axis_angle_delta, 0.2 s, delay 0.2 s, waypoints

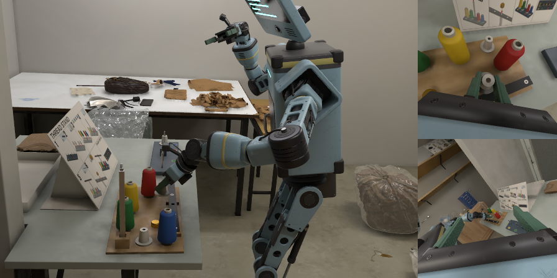R 324 -306 510, 48 87 -13, 77 -49 -41, 110. L 466 364 81, 61 -22 -76, -35 -94 -1, 26. Base. Camera 267 1682 724, 3 -94 -33, -100 -5 5

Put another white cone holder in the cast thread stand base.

right position: 0.0 0.0 0.0; rotation: -0.41 0.59 -0.70 0.3
left position: -1.5 -10.0 1.6; rotation: -0.25 0.11 -0.96 2.6; gripper: 0.0
base: 0.0 0.0 0.0
